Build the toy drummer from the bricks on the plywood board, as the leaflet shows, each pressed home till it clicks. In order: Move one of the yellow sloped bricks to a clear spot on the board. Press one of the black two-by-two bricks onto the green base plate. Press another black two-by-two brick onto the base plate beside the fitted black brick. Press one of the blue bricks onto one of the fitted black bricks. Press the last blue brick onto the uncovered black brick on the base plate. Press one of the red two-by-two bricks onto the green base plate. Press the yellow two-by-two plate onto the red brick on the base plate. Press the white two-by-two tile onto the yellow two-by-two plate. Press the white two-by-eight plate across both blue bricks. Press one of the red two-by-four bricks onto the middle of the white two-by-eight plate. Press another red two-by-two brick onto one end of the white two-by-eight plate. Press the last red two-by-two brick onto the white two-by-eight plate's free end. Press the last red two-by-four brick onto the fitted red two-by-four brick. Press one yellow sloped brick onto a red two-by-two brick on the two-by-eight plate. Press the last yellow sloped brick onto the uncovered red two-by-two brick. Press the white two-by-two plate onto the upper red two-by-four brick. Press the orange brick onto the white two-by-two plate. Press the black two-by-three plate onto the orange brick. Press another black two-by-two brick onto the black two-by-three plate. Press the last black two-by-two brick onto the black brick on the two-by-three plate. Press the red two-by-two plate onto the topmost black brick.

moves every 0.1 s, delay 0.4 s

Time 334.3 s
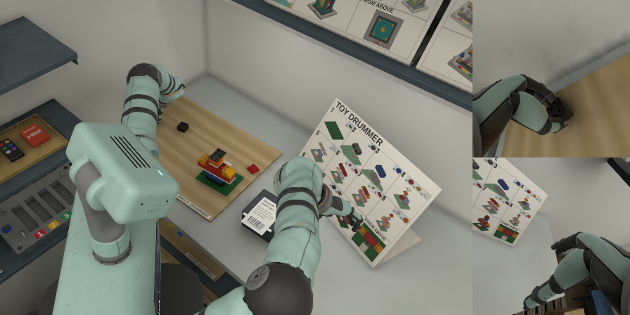C547 R551703392500600499599500511081t513490603i518589604m503590605e513639317 L422775557500600500595500469026t513480604i518442605m503441605e436684493

L531480463499504500500
L531480463499504500500
L531480463499505500500e496483492
L530480462499505500500
L531480462499504499500
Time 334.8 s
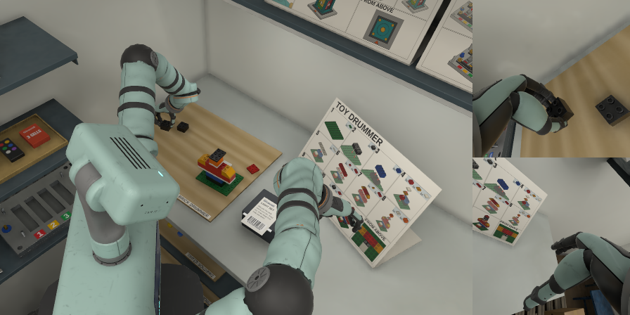C547 R551703391500600500599500511081t513490603i518589604m503590605e513639317 L438765539500600501592500462026t513480604i517442605m503442605e436666488

L531481462499504500500
L531481463499504500500
L531481463499504500500
L531480463499505500500
L530480463499505500500
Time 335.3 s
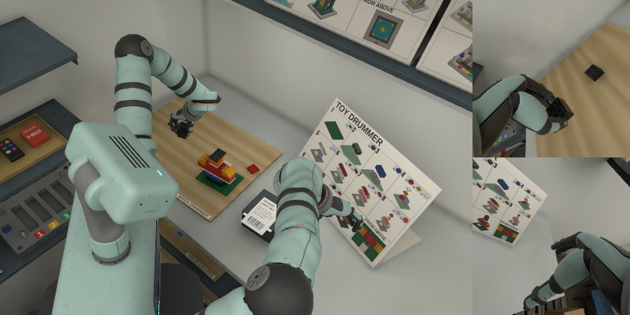C547 R551703391500600499599500511081t513490603i518589604m503590605e513639317 L456755519500600501589500454026t513480604i517442605m503442605e435656483

L530481462499504500500
L530483464499504500500
L523495473499503500500
L514507482
L506507491500501499500t501477493
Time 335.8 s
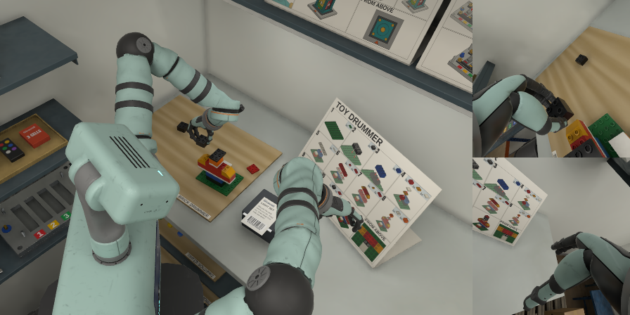C547 R551703392500600500599500511081t513490603i518589604m503590605e513639318 L473745500500600501584500446026t513480604i517442605m503442605e436654482

L501502496
hold
hold
hold
hold
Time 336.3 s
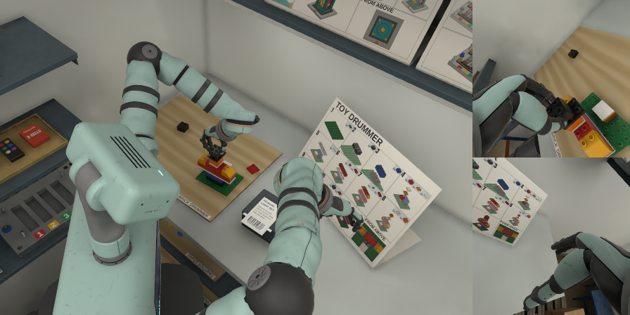C547 R551703392500600499599500511081t513490603i518589604m503590605e513639318 L483745490500600500582500442026t513481604i517442605m503442605e440663487

L500500499
L500502499500501500500
L499502499
L498502499
L499504499
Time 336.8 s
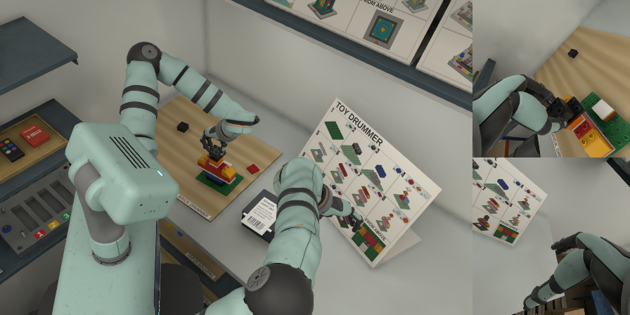C547 R551703391500600500599500511081t513490603i518589604m503590605e513639317 L483745490501600500582500442026t513481604i517442605m503442605e440664487

L499505499
L499507499
L499509499
hold
hold
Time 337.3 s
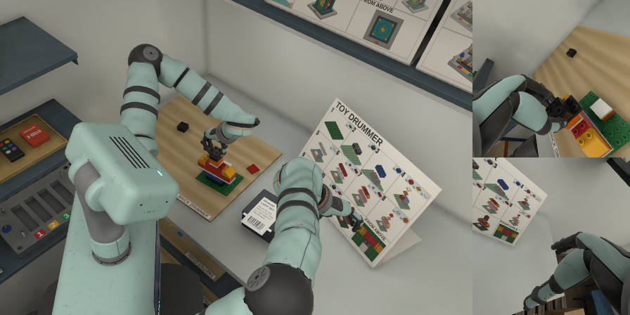C547 R551703391500600500599500511081t513490603i518589604m503590605e513639317 L483747490501600500581500442026t513480604i517442605m503442605e440666488

L499507499
hold
L499506499
L499501499
L499497499
L499496499
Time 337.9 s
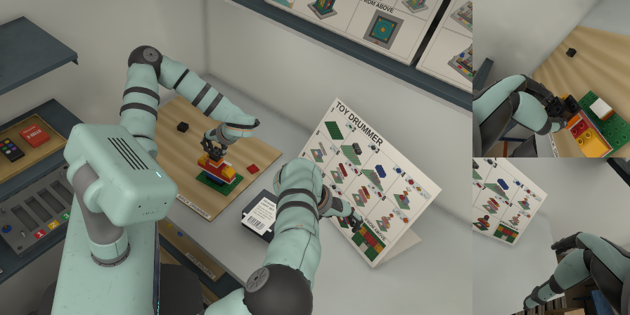C547 R551703391500600500599500511081t513490603i518589604m503590605e513639318 L483747490501600501581500442025t513480604i517442605m503442605e440667489

L499495499
L498495498
hold
hold
hold
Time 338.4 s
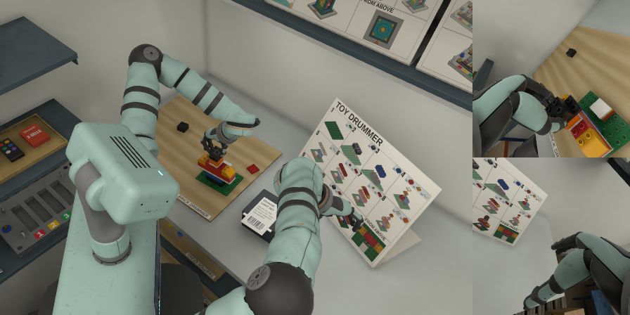C547 R551703392500600499599500511081t513490603i518589604m503590605e513639318 L483747490500600500581500442026t513481604i517442605m503442605e440666488

hold
hold
hold
hold
hold
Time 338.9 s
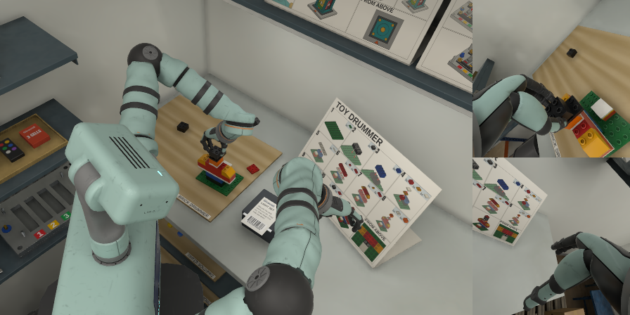C547 R551703391500600500599500511081t513490603i518589604m503590605e513639317 L483746489500600500581500442026t513481604i517442605m503442605e440665488

L498499499
L498500500
L498502500500501500500
L498503499
L499503498500500500500
L499505499
L499507499
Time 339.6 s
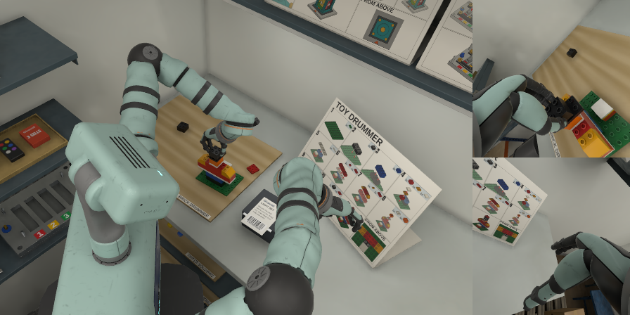C547 R551703392500600500599500511081t513490603i518589604m503590605e513639317 L482746490500600500581500442026t513481604i517442605m503442605e440665488

L499507499
L499506499
hold
L499506500
hold
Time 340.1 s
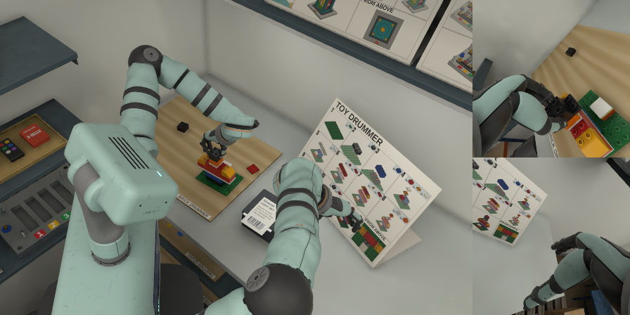C547 R551703391500600500599500511081t513490603i518589604m503590605e513639318 L482748490500600500581500441026t513481604i517442605m503442605e440667489

L499505499
L499501499
L499498499t502482495i500512497m501506498
L499497499t500494499i500504499m500502499
L499497499t500501500i500499500m500499500
Lt500501500i500499500
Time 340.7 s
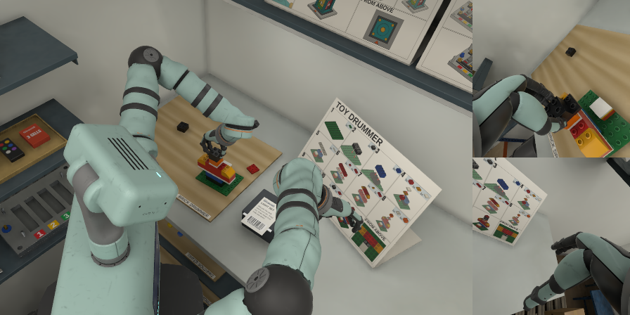C547 R551703391500600500599500511081t513490603i518589604m503590605e513639318 L482748490500600500581500441026t513480604i517442605m503442605e440667489

Lt500501500i500498500m500498500
Lt500502500i500498500m500498500
L499497499t500505500i500494500m500494500
L499495499t500505500
L499492499t500502500i500498500m500498500
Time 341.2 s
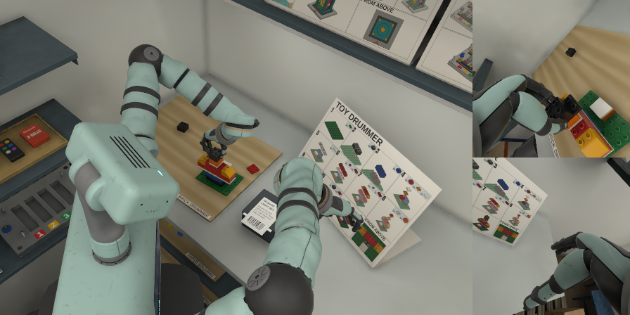C547 R551703392500600500599500511081t513490603i518589604m503590605e513639318 L482748490500600500581500441030t512483605i517440605m503440605e440666488

L498480500t500502500i501498500m500498500
L496469503
L490468514500499500500e489469482
L485475526500498500500i500499500
L481494534500497500500
L479513537500497500500
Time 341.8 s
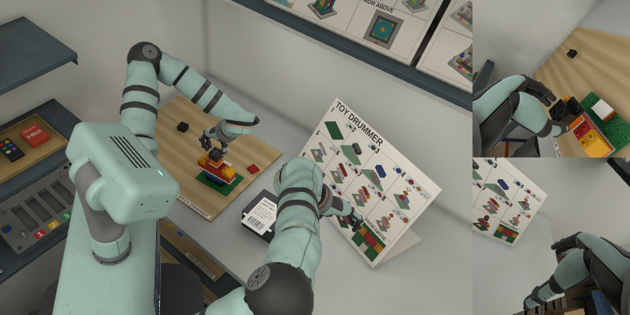C547 R551703392500600499599500511081t513490603i518589604m503590605e513639317 L482744490500600500581500441039t512487605i517435605m503435605e440662487

L479522538500497501500
L479525538501497501500
L479525537501498500500
L479525536501498500500
L479525536501497500500
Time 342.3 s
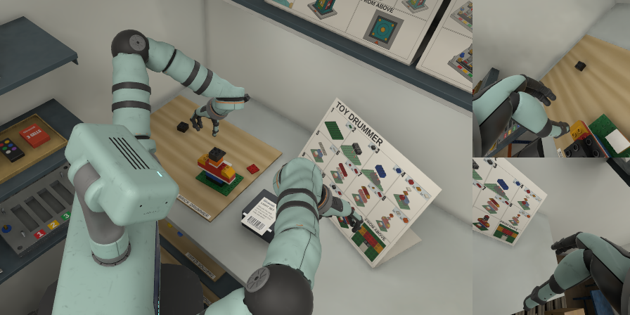C547 R551703391500600500599500511081t513490603i518589604m503590605e513639318 L474737504501600499583499445042t512488605i518434605m503434605e434651479

L479525536501497500500
L479525536501498500500
L479526537502498500500
L479525536502497500500
L480524534501497500500
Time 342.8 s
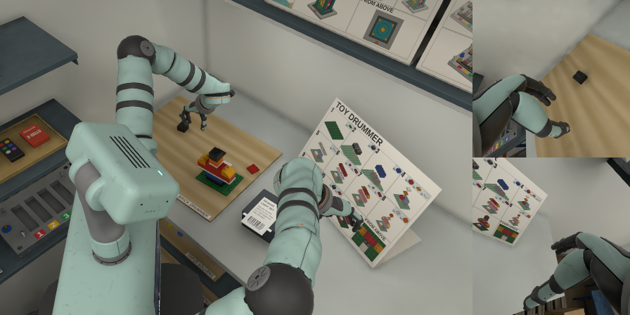C547 R551703391500600500599500511081t513490603i518589604m503590605e513639317 L463751525500600499586499449042t512488605i518434605m503434605e436658484

L483521529501498500500
L486516522501499500500
L492508511
hold
L499499498
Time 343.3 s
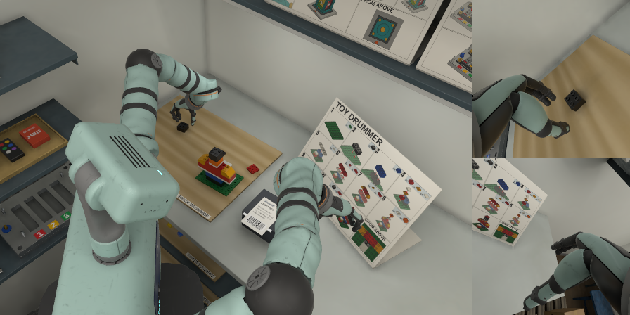C547 R551703392500600500599500511081t513490603i518589604m503590605e513639317 L452765545500600499589500454042t512488605i518434605m503434605e438672491

hold
hold
hold
L499508499
L499516499t500497500i500503500m501503500
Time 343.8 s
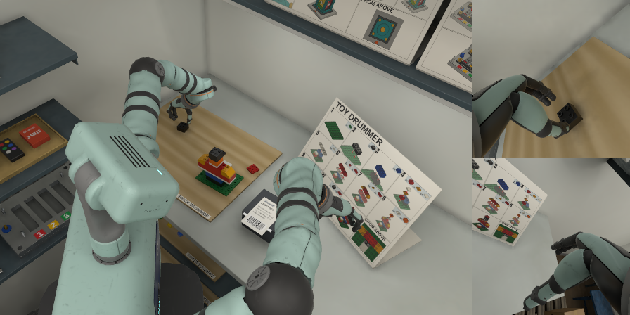C547 R551703392500600500599500511081t513490603i518589604m503590605e513639317 L449770552500600500589500455042t512488605i518434605m503434605e438678492

L500516499t500495500i500505500m501505500
L500511498t500495500
L499505498t500495500i500505500m500505500
Lt500495500i500505500m500505500
Lt500495500i500505500m500505500
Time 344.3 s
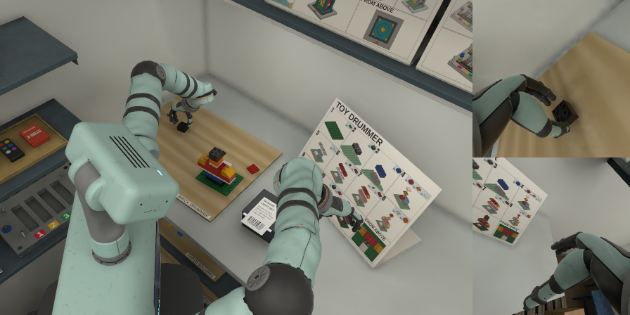C547 R551703392500600500599500511081t513490603i518589604m503590605e513639317 L449775552500600500589500455039t512487605i518435605m503435605e439681493

Lt501500500i500503500m499500500
Lt501491498i500505499m500502499
Lt502482495i500510497m500505498
L500497498500499500500t502475492i499514495m500507497
L503489492500495500500t502477493i499514496
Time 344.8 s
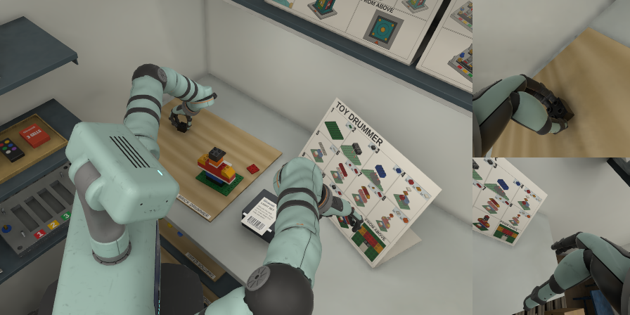C547 R551703391500600500599500511081t513490603i518589604m503590605e513639317 L449777552500600500589500455029t512482605i518441606m504441606e439684493

L506480485500491500500t502477493i499515496m500509498
L510476477500486500500
L513477472500482500500
L514478470500481500500
L514479470499481500500
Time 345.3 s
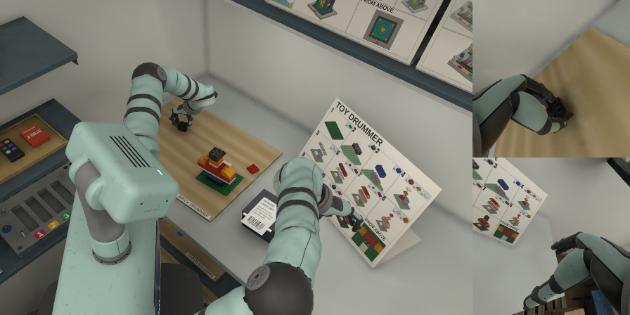C547 R551703392500600499599500511081t513490603i518589604m503590605e513639317 L450775550500600500591500459026t513480604i517441605m503441605e439683493

L514479470499481500500
L514479470499481500500
L514479469499481500500
L514478469499481500500
L514478470499481500500t501477493m501508497
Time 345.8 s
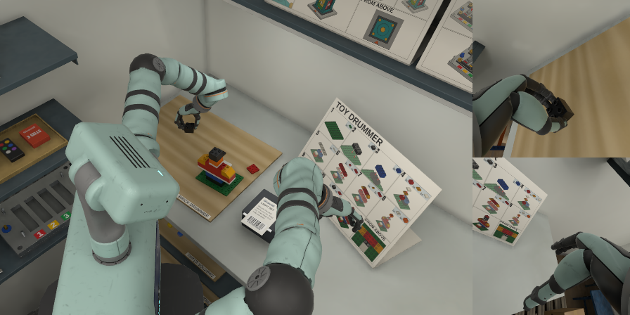C547 R551703392500600500599500511081t513490603i518589604m503590605e513639317 L458763535500600501600500491026t513480604i517442605m503442606e439675491

L514478470499481500500
L514479470499481500500
L514479470499481500500
L514478470499481500500
L513479469499480500500
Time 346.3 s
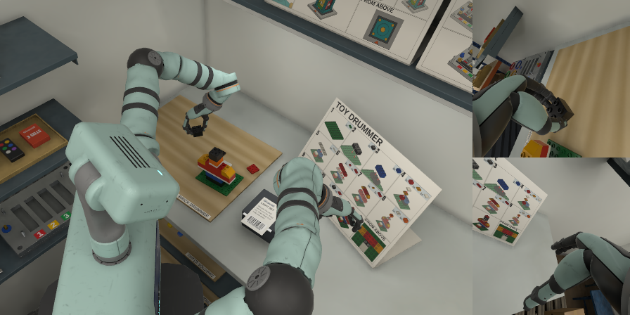C547 R551703392500600500599500511081t513490603i518589604m503590605e513639317 L466752520500600501597499526026t513480604i517442605m503442605e439670490

L514479469499481500500
L514479470499481500500
L514480470499481500500
L513484471499481500500
L510500477499486500500
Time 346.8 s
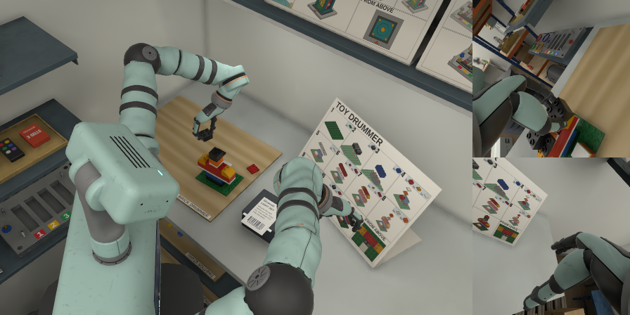C547 R551703392500600500599500511081t513490603i518589604m503590605e513639317 L475742504500600501581499558026t512480604i517442605m504442605e438665488

L506515485499491500500
L503513492500495500500
hold
hold
hold
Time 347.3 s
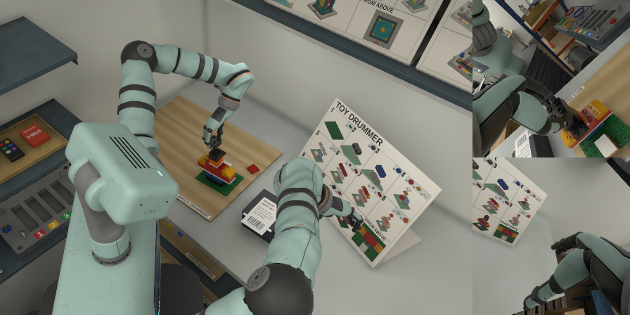C547 R551703391500600500599500511081t513490603i518589604m503590605e513639317 L482737490500600500560500580026t512480604i517442605m504442605e436662487

hold
hold
L499501499
L499503499
L499502499
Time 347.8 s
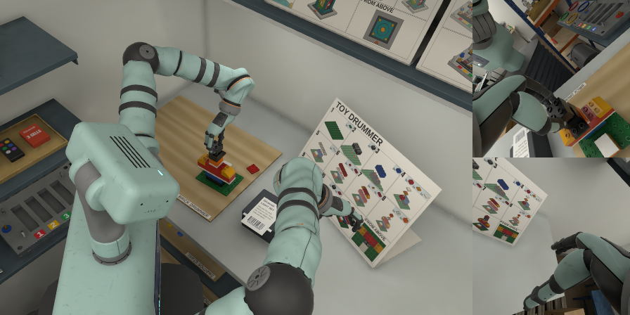C547 R551703392500600500599500511081t513490603i518589604m503590605e513639317 L483740489500600500558500582026t512480604i517442605m504442605e437664488

L499502499
L499504499
L498505499500500499500
L499507499
L499509499
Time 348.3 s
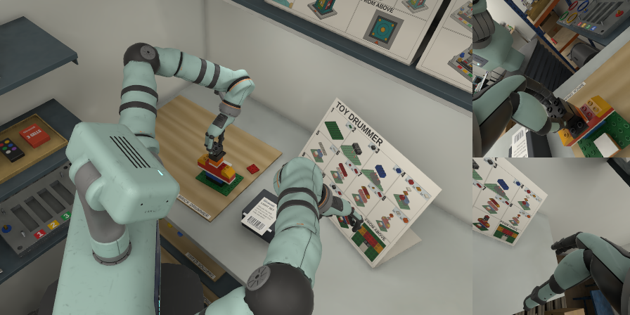C547 R551703392500600500599500511081t513490603i518589604m503590605e513639317 L483741489500600500558500581026t512480604i517442605m504442605e437665488

L499509500
hold
hold
hold
L499501500
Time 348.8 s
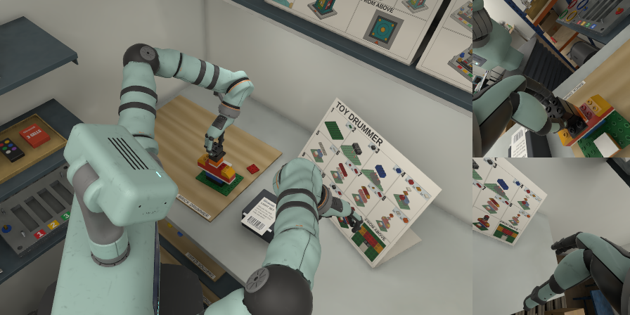C547 R551703391500600500599500511081t513490603i518589604m503590605e513639318 L482743489501600500558499582026t512481604i517443605m504442605e438665488

L499499500t502482495i500511497m500506498
L500498500t501494499i500504499m500502499
Lt500501500i500499500m500499500
L499498499t500502500i500499500m500499500
Lt500502500i500499500m500499500
Lt500502500i500498500m500498500
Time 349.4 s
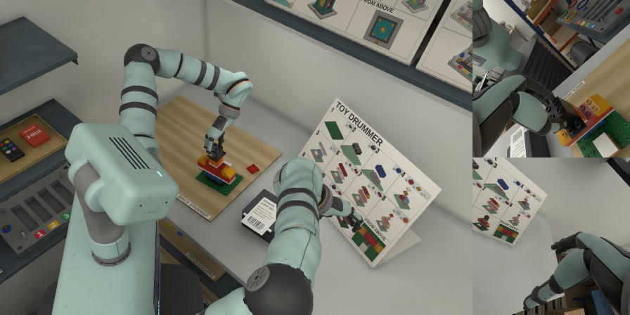C547 R551703392500600500599500511081t513490603i518589604m503590605e513639318 L482743489500600500558500582026t512481604i517442605m504442605e438666488

L499498499t500505500i500495500m500494500
L499496499i500493500m500494500
L499492499t500503500i500496500m500496500
L498484498
L498478498
L499483498e497499499
hold
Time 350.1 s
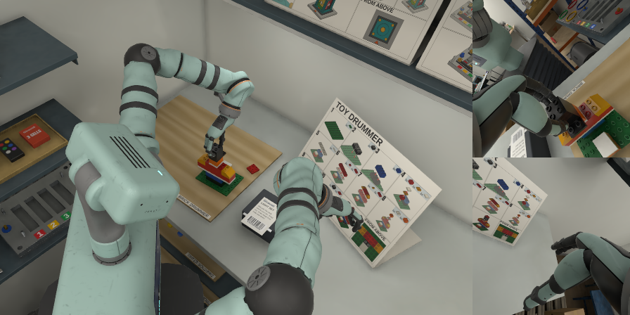C547 R551703392500600500599500511081t513490603i518589604m503590605e513639317 L483743490500600500558500581038t512486605i517436605m504435605e438665488

hold
L499499500
hold
Lt501503501i500497501m500504499
Lt500510501i498489501m500515490
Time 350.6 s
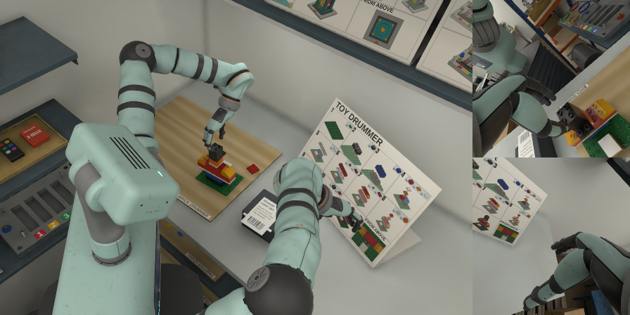C547 R551703391500600500599500511081t513490603i518589604m503590605e513639317 L483736489501600500558499581040t512487604i517434605m504434605e436663487

Lt500517500i496482500m501526476
Lt500519498i496481497m501525463
Lt500515498i497487497m502515468
Lm501505483
Lm500502494
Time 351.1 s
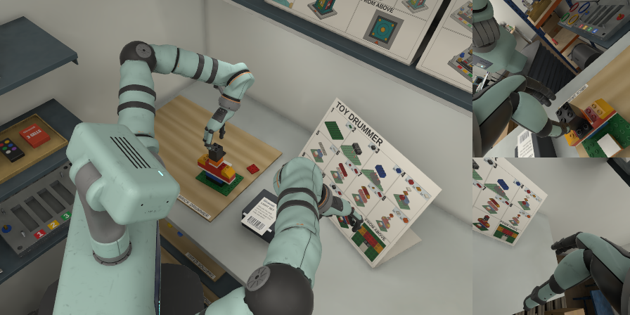C547 R551703392500600500599500511081t513490603i518589604m503590605e513639317 L483736489500600500558500582043t513490605i517430606m504439603e436663487

Lm500500497
hold
hold
hold
hold
